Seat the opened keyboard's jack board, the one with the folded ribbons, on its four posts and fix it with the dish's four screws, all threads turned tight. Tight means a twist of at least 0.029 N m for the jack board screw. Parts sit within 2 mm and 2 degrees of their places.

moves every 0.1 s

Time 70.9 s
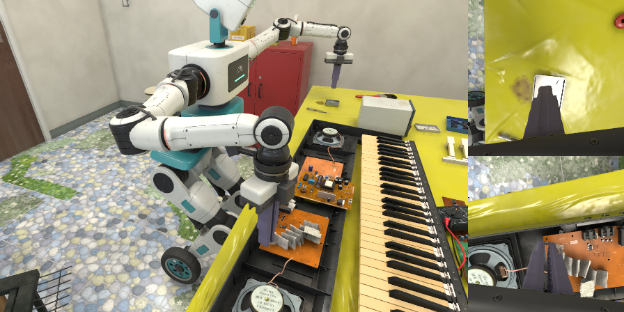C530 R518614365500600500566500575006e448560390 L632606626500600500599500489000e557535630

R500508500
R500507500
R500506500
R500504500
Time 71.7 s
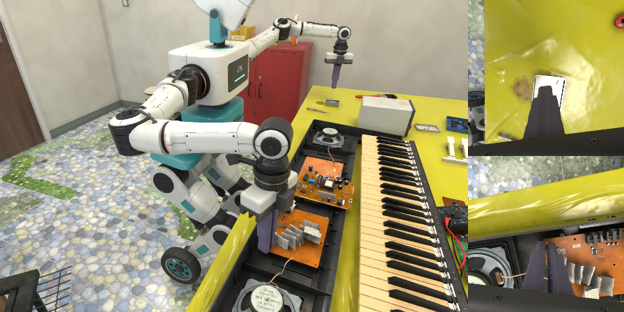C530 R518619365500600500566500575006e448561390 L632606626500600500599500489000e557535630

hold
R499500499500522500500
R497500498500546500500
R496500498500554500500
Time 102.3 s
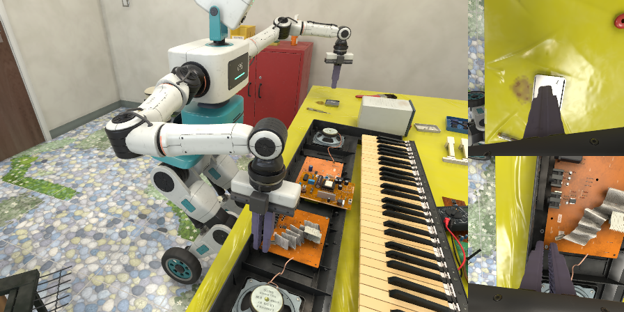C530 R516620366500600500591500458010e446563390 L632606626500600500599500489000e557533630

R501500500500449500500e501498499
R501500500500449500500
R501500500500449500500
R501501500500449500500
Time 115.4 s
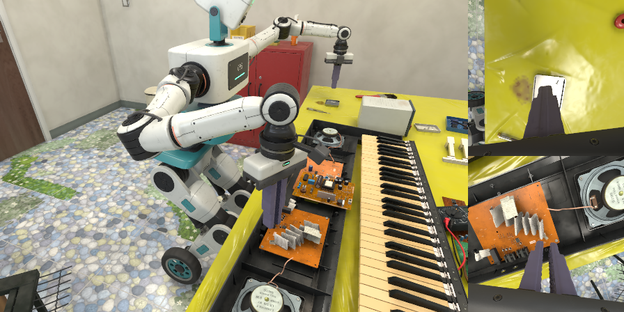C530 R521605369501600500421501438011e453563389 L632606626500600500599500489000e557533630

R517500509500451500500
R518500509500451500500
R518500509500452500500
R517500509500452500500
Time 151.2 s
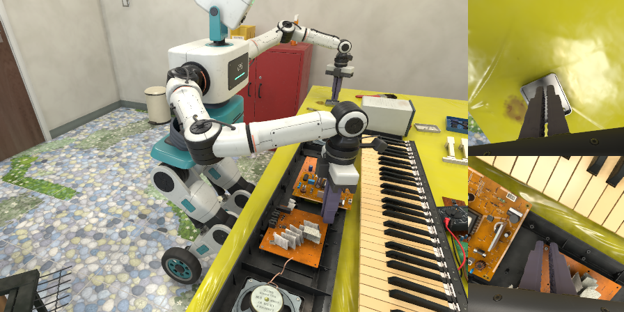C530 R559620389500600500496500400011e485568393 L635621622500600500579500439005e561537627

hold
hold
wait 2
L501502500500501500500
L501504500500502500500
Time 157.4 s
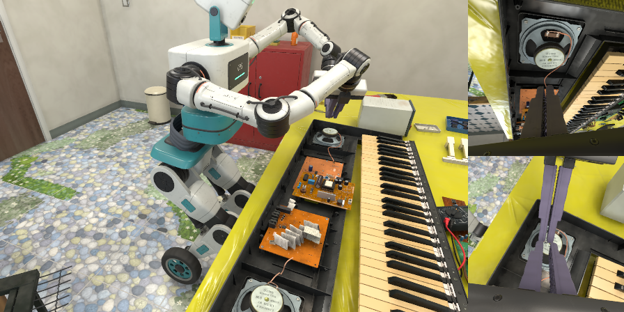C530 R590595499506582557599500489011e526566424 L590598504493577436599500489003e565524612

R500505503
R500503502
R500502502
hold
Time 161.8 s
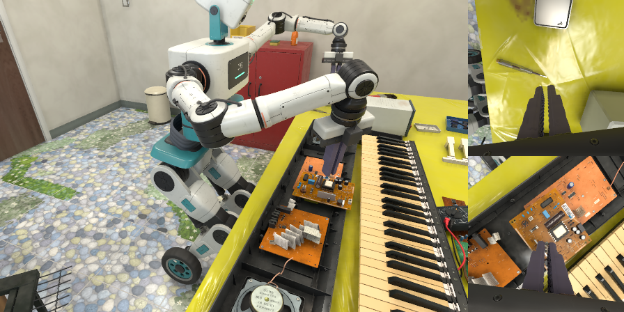C530 R561599407502597523593489535006e490558394 L620599590497598479599500489008e552528633

R481504440492491499500 L521502560511500498500
R482504440492491499500 L521502559511500498500
R482504440492491499500 L520501558510500499500
R481504440492491500500 L519503556510500499500
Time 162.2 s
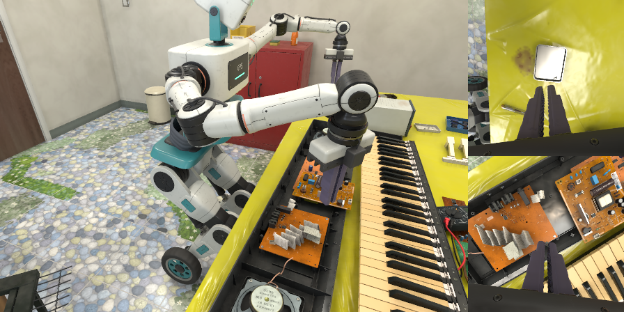C530 R554601383502599514588492547006e484556392 L627599613499600491599500489008e554530632

R481504440492491500500 L515508542508500499500
R482505442492491500500 L510513527506500499500
R485508449492492500500 L506514514
R489512460494494500500 L503511504
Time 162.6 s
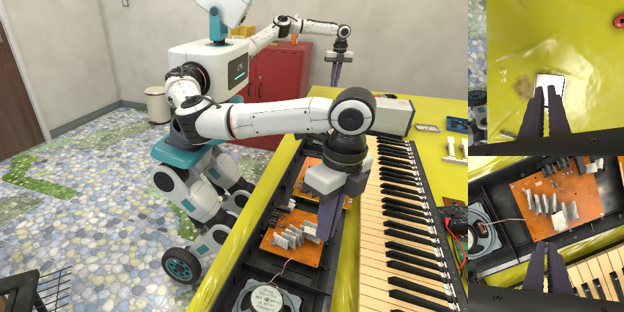C530 R546604356501600503580498560006e483554392 L632605626500600499599500489008e557532629

R494519477496497501500 L501506500
R499524492
R501520498498499500500
R501513500
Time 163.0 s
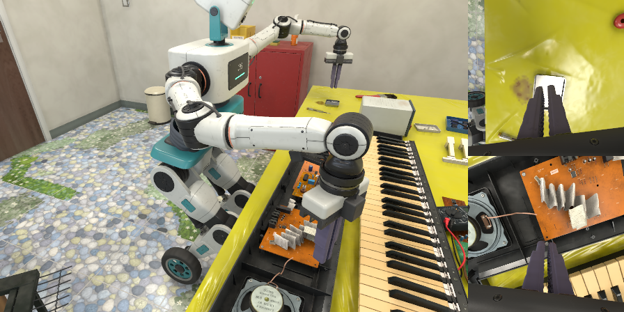C530 R545613352500600500579500562006e482557392 L632606626500600500599500489008e557532630

R500507500
R500502500
hold
hold
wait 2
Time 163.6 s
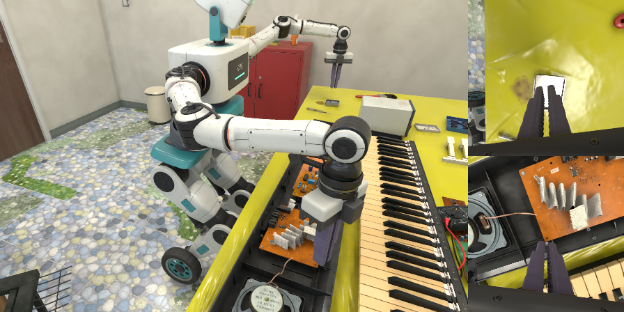C530 R545614352500600500579500562006e482558391 L632606626500600500599500489008e557532630

R500503501e500505500 L500500500500500500492e499504499
R500505501
R500507501
R500507501
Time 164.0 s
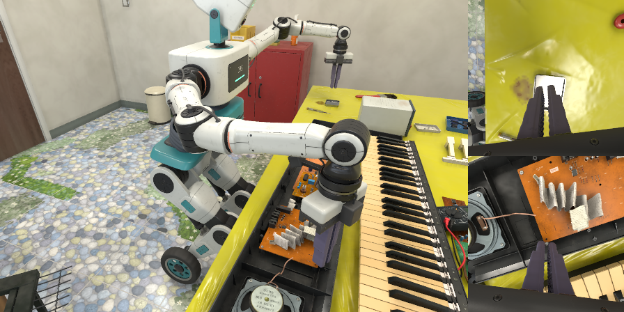C530 R545615353500600500579500562006e481560391 L632606626500600500599500489008e557533629

R499509500
R500507500
R500505500
R500504500
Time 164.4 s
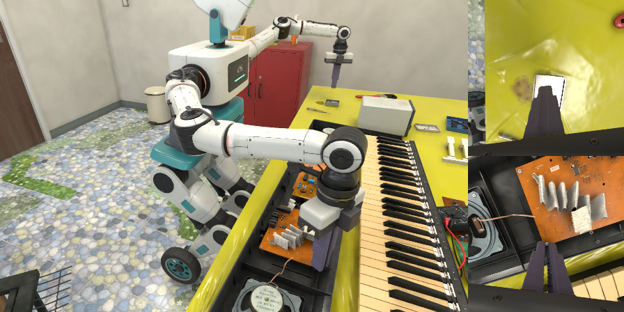C530 R545618353500600500579500562006e481561391 L632606626500600500599500489000e557533629

R500503500
R500502501
R500501501501500499500
hold
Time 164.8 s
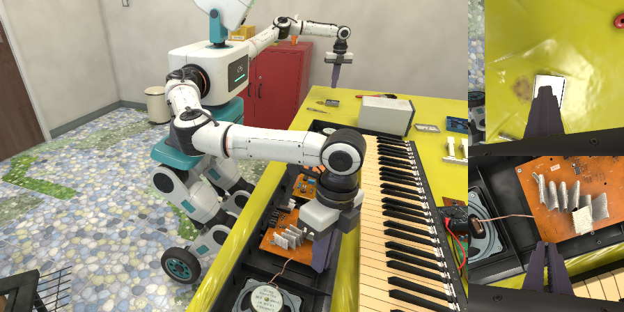C530 R545619352501600500579500562006e480561391 L632606626500600500599500489000e557533629

hold
R499501500500522501500
R497501499500545501500
R497501499501552500500
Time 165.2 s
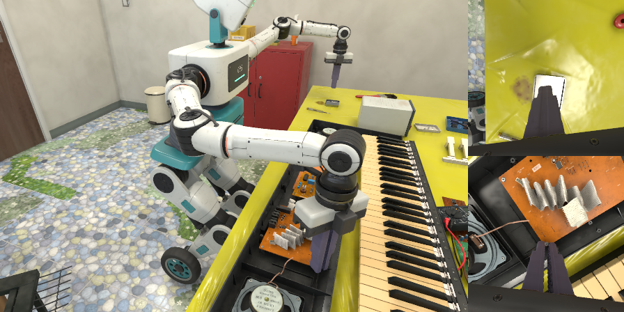C530 R544619352500600500595500532006e480561391 L632606626500600500599500489000e557533629

R497501500501552500500
R497501501500552500500
R497501502500552500500
R497501502500552500500
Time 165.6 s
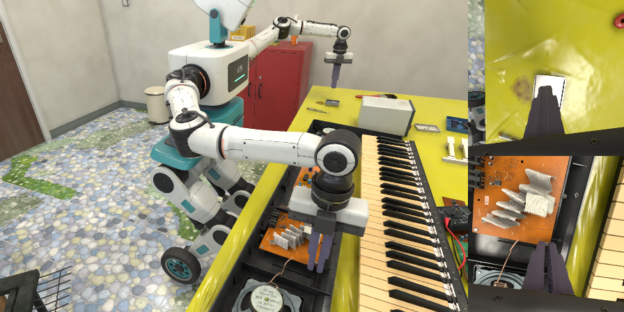C530 R542619352500600500589500455006e478562391 L632606626500600500599500489000e557533629

R497501503501552500500
R498501503501552500500
R498501504500552500500
R499500504500552500500
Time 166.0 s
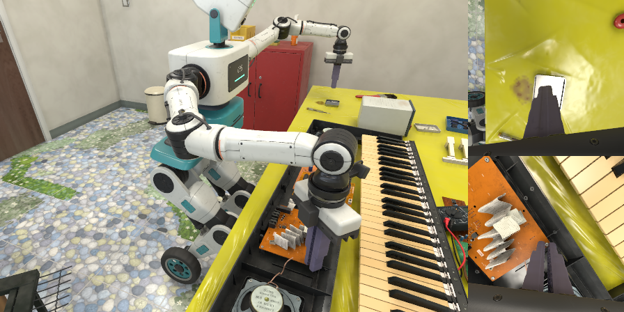C530 R541619354500600500530500405006e476563390 L632606626500600500599500489000e557533629

R500500504501552500500
R500500504501552500500
R501500504501553500500
R502500504501553500500
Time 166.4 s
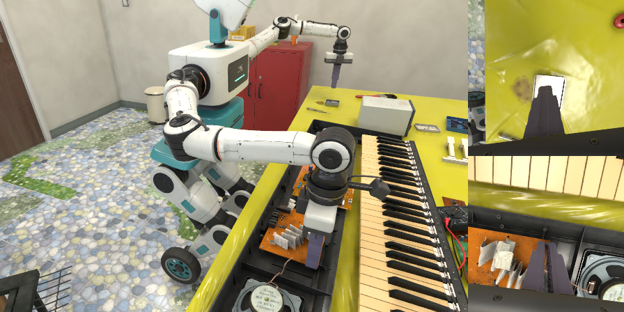C530 R542619355501600500452501412006e476564390 L632606626500600500599500489000e557533629

R503500504500552501500
R503500503500552501500
R504500503501552500500
R504500502501552500500
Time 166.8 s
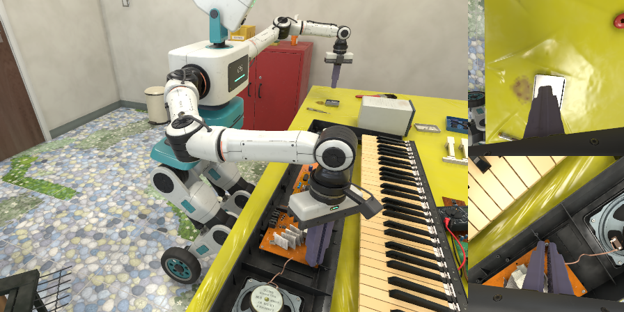C530 R543619356500600500404500473006e477564390 L632606626500600500599500489000e557533629

R504500501501552500500
R504500500500552500500
R504500500500552500500
R504500499500552500500
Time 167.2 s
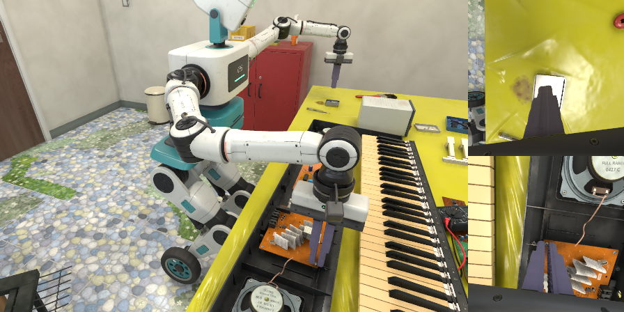C530 R544619356500600500413500550006e479565391 L632606626500600500599500489000e557533629

R504500498501552500500e504498502
R503500498501552500500
R502500497500552500500
R502500497500552500500
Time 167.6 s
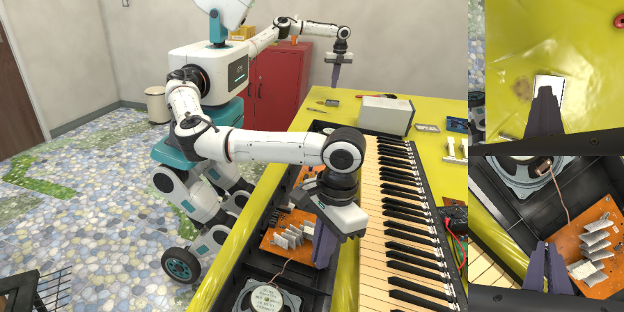C530 R545619355500600500466500594006e481565391 L632606626500600500599500489000e557533629

R501500497500549499500
R501500498500530499500
R501500500500510500500
hold
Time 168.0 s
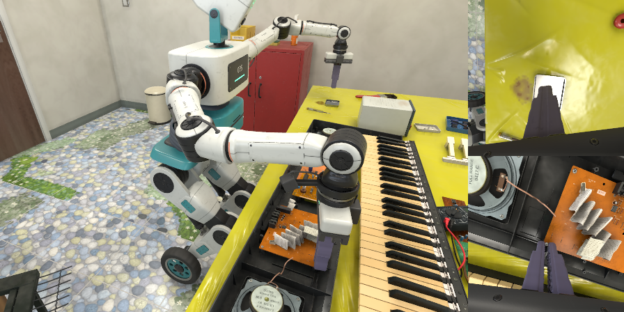C530 R545620354500600500522500598006e482565392 L632606626500600500599500489000e557533629

hold
R501500500501499499510
R501500500501499499504
R501500501500497500500
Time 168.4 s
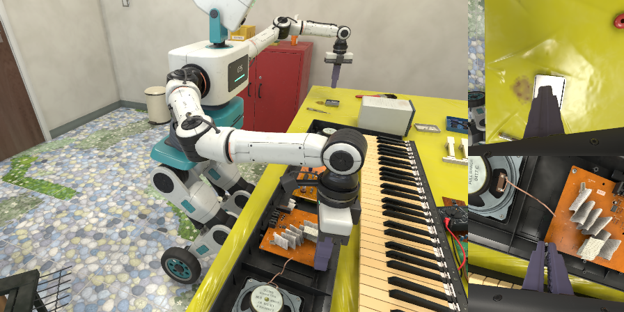C530 R545620354500600501522499598006e482565392 L632606626500600500599500489000e557533629

R499500501500486500500
R496500501500473500500
R494500500500467500500
R495500500500465499500
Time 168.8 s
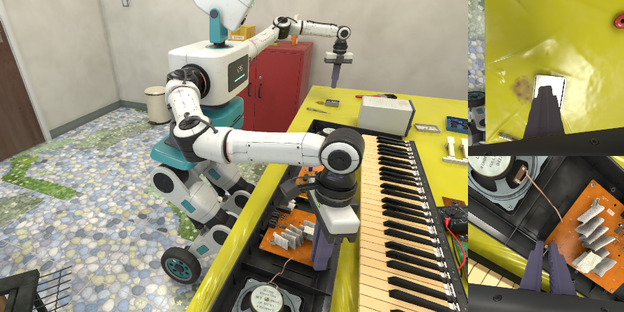C530 R544620354500600500494500600010e480565391 L632606626500600500599500489000e557533629

R498500500500458499500
R499500500500451500500
R500500500500448500500
R500500500499448500500
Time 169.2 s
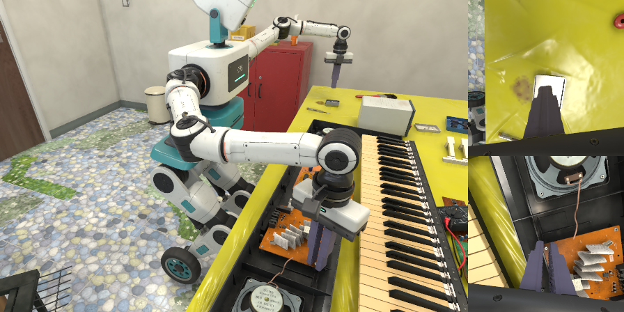C530 R543620354500600501433500574010e479565391 L632606626500600500599500489000e557533629

R500500500499448500500
R500500500500447500500
R500500500500447500500
R500500500500448500500
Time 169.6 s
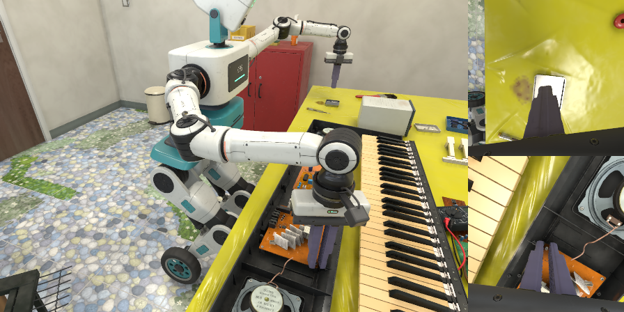C530 R544620354500600500400500493010e479564391 L632606626500600500599500489000e557533629

R500500500500448500500
R500500500500447499500
R500500500500447499500
R500500499500447500500
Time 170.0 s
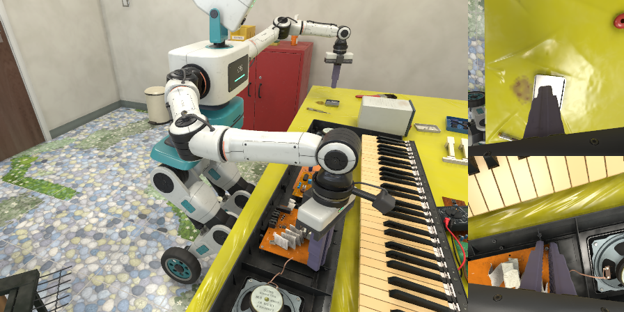C530 R543620354500600500436501423010e478564391 L632606626500600500599500489000e557533629

R500500500500447500500
R500500500500448500500
R500500500500448500500
R500500500500447499500
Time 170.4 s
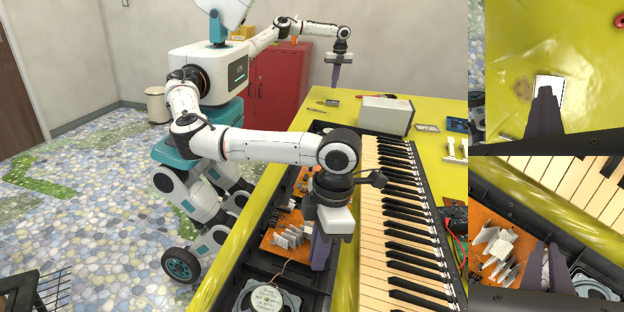C530 R543620354500600500511500401010e479563391 L632606626500600500599500489000e557533629

R500500500500447499500
R500500500500448500500
R501500501500448500500
R500501500500447500500
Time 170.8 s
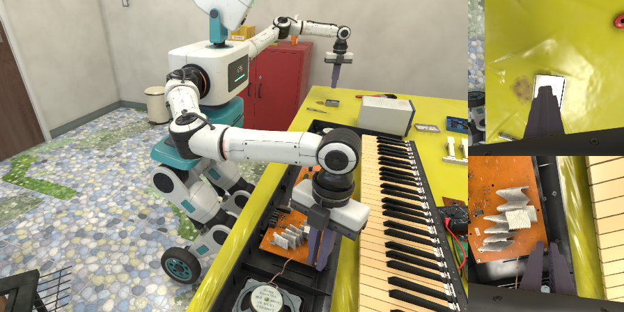C530 R544620354500600501579500439010e479563391 L632606626500600500599500489000e557533629

R499501499499447500500
R500500500499447500500
R500500500500447500500
R500500500500448500500
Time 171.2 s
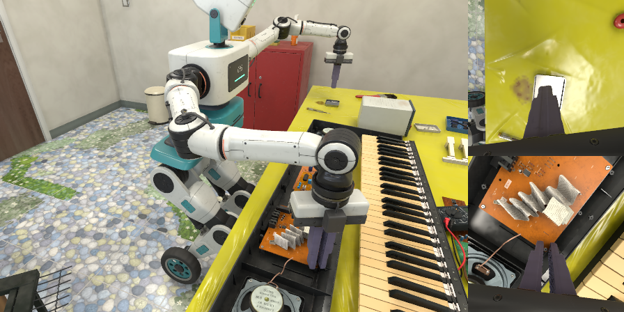C530 R543620354500600500600500506010e478563391 L632606626500600500599500489000e557533629

R500500500500448500500
R500500500500451500500
R500500500500469500500
hold
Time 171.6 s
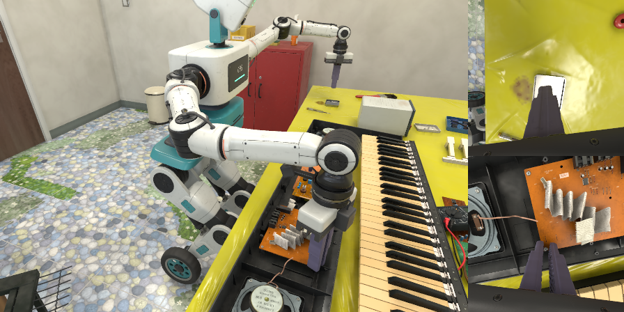C530 R543620354500600501568499573010e478562391 L632606626500600500599500489000e557533629

hold
hold
R500500500500500500496
hold
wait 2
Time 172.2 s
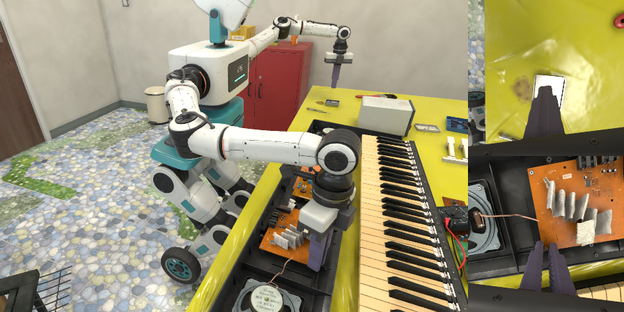C530 R543620354500600500568499574006e478562391 L632606626500600500599500489000e557533629

hold
hold
R500500501500512500500
R500500501500534500500
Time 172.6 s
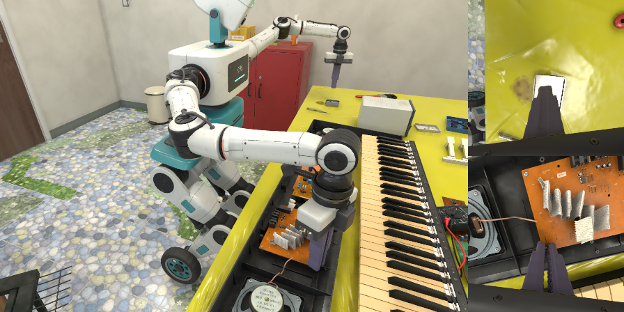C530 R543620354501600500578499563006e478562391 L632606626500600500599500489000e557533629

R500500501500549500500e500498499
R500500501500553500500
R500500501501554500500
R500500501501554500500
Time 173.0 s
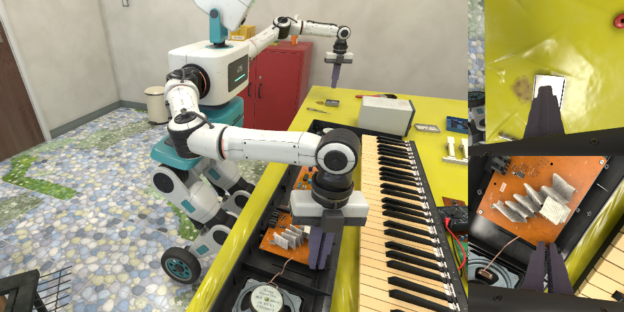C530 R543620354500600500599500487006e478562391 L632606626500600500599500489000e557533629

R500500501501554500500
R500500501501554500500
R500500500501553500500
R500500500500553500500
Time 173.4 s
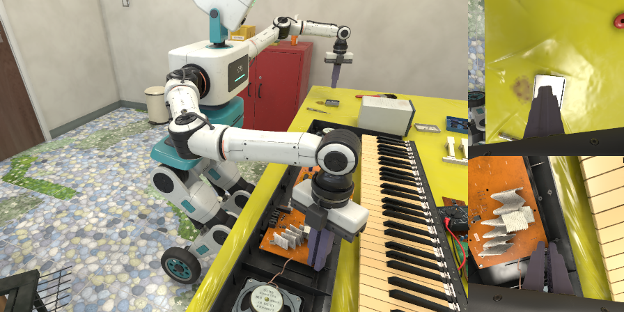C530 R543620354500600500558500419006e478563391 L632606626500600500599500489000e557533629

R500500501500554500500
R500500501500554500500
R500500501501554500500
R500500500501554500500
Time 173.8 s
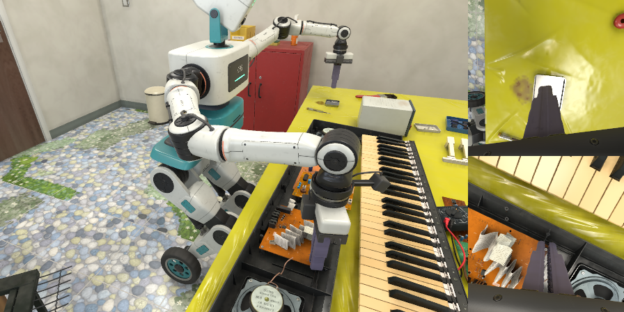C530 R543620354501600500480500402006e478564391 L632606626500600500599500489000e557533629

R500500500501554500500
R500500500500553500500
R500500501500553501500
R500500500500554501500
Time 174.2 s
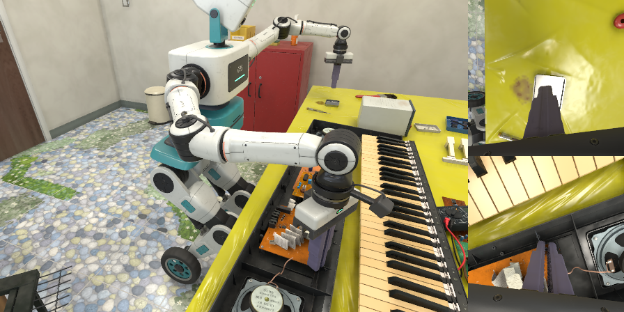C530 R543620354500600500415500448006e479564391 L632606626500600500599500489000e557533629

R500500500500554500500
R500500500500554500500e498498500
R500500500501554500500
R500500500501554500500
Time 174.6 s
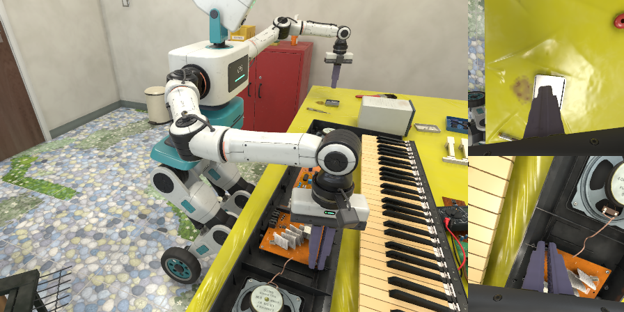C530 R543620354500600501404500528006e479564391 L632606626500600500599500489000e557533629

R500500501500553500500
R500500501500553501500
R500500500500554501500
R500500500500554500500
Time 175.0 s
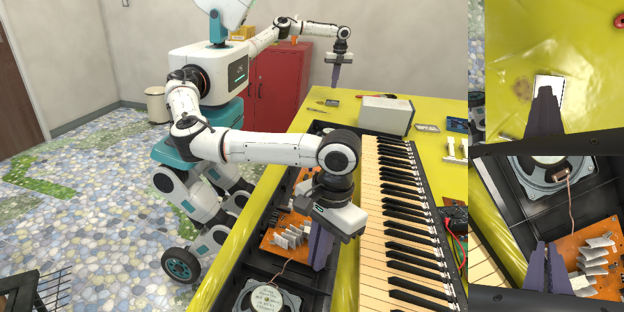C530 R543620354500600500455500589006e479565391 L632606626500600500599500489000e557533629

R500500500500554500500
R500500501501554500500
R500500501500541500500
R500500501500519500500
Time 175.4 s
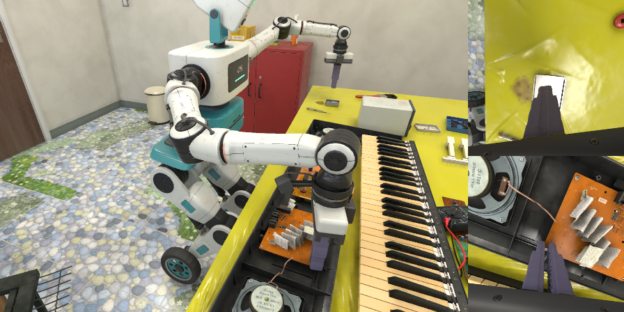C530 R543620354500600499520500598006e479566391 L632606626500600500599500489000e557533629

R500500500501505500500
hold
hold
R500500501500500500510
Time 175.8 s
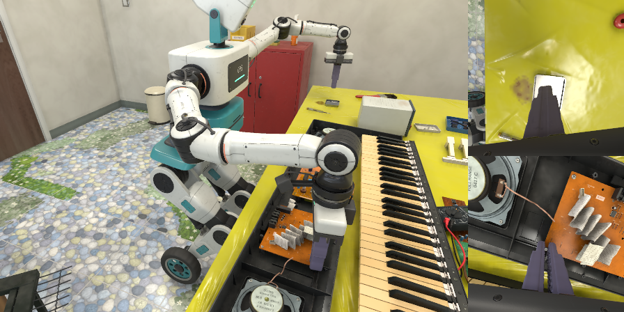C530 R543620354500600501522499598006e479566391 L632606626500600500599500489000e557533629

R500500501500500500504
R500500501500487500500
R500500500500465500500
R500500499500451500500
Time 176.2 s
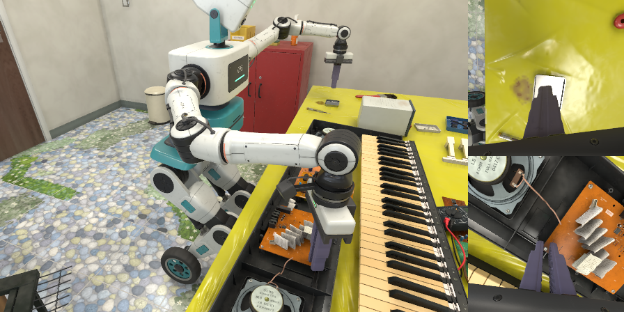C530 R543620354500600500487500599010e479565391 L632606626500600500599500489000e557533629

R500500500500447500500
R500500500500447500500
R500500500500447499500
R500500500500446499500
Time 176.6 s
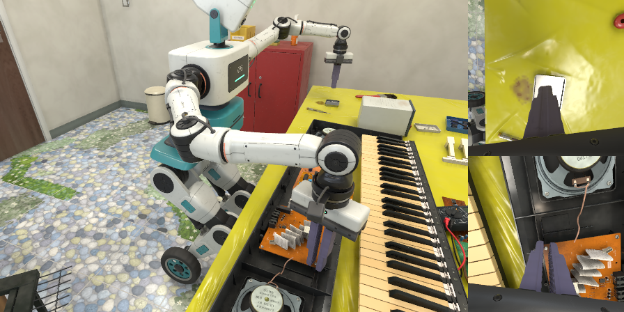C530 R543620354500600501426500567010e479565391 L632606626500600500599500489000e557533629

R500500500499446500500
R500500500499446500500
R500500500500446500500
R500500499500447500500
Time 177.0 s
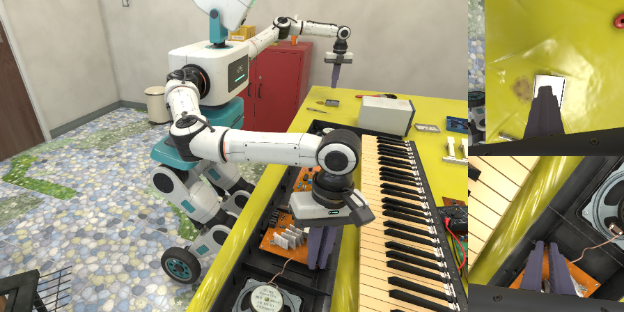C530 R543620354500600500400500490010e479564391 L632606626500600500599500489000e557533629

R500500500500447499500
R500500500500446499500
R500500500500446500500
R501500500500446500500
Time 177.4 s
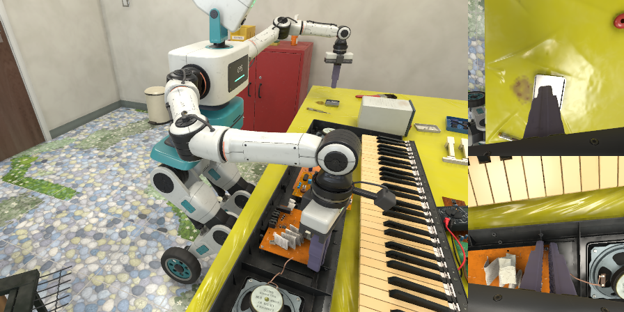C530 R543620354500600501448500415010e479564391 L632606626500600500599500489000e557533629

R500500500500446500500
R500500500500446500500
R500500500500447499500
R500500500500447499500
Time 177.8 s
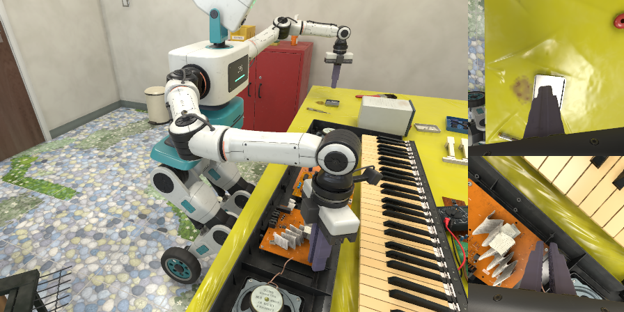C530 R543620354501600500526500404010e478564391 L632606626500600500599500489000e557533629

R500500500500446500500
R500500500500446500500
R500500500500446500500
R500500500499446500500
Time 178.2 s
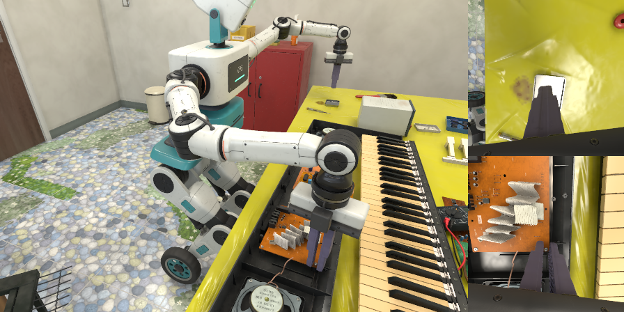C530 R543620354500600501584500445010e478563391 L632606626500600500599500489000e557533629

R500500500500447500500
R500500500500447500500
R500500500500446500500
R500500500500446500500
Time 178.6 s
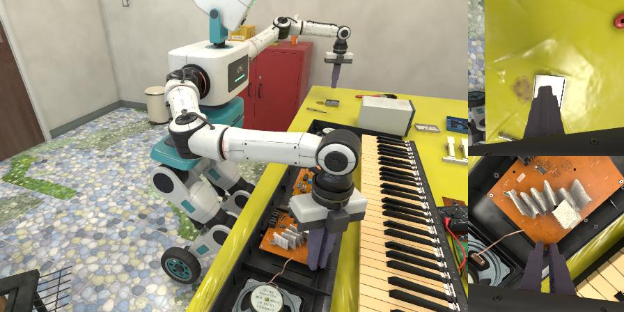C530 R543620354500600501594500534010e478563391 L632606626500600500599500489000e557533629

R500500500500446500500
R500500500500459500500
R500500500500481500500
R500500500500495500500
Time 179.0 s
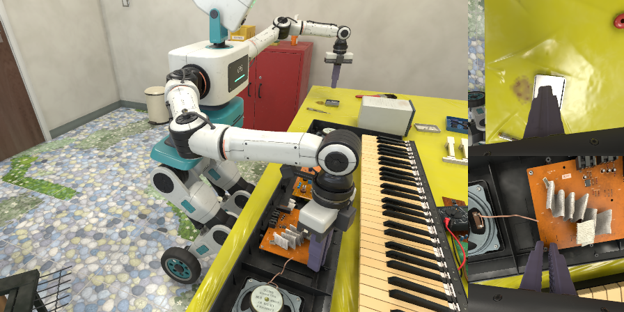C530 R543620354500600501568499574010e479563391 L632606626500600500599500489000e557533629

hold
hold
R500500500500500500496
hold
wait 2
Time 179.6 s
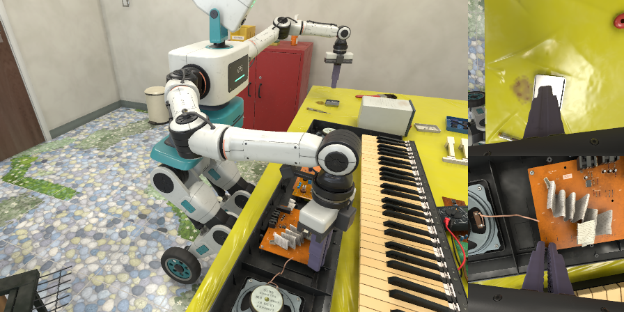C530 R543620354500600501567500574006e479563391 L632606626500600500599500489000e557533629

hold
hold
R500500500500513500500e497496500
R500500500500534500500
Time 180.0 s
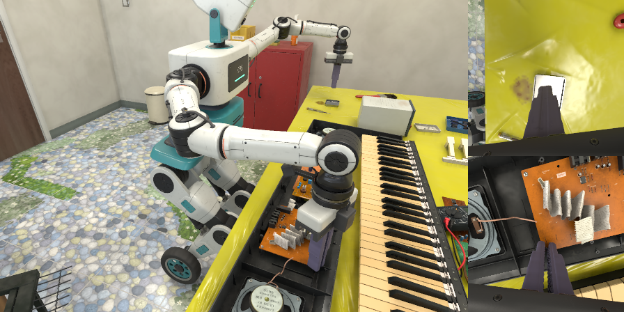C530 R543620354500600501573500568006e478562391 L632606626500600500599500489000e557533629

R500500500500549500500
R500499500500553500500
R500499500500554500500
R500499500500554500500
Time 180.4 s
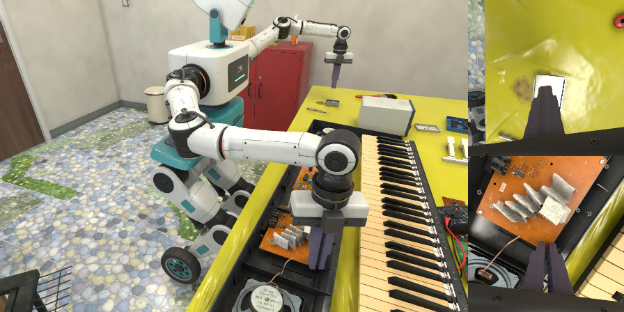C530 R543620354500600500599500487006e478562391 L632606626500600500599500489000e557533629

R500499500500554500500
R500499500500554500500
R500499500500553500500
R500499500500553500500
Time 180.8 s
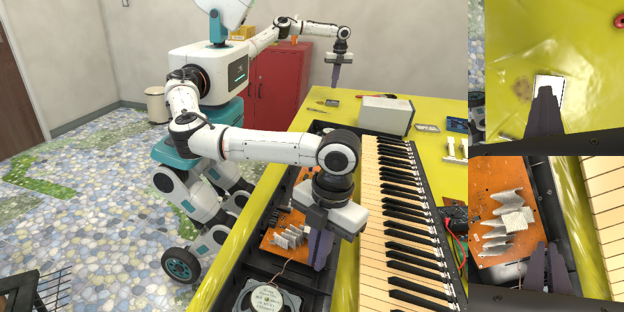C530 R543620354500600500558500419006e478563391 L632606626500600500599500489000e557533629

R500499500500554500500
R500499500500554500500
R500499500500554500500
R500499500500554500500
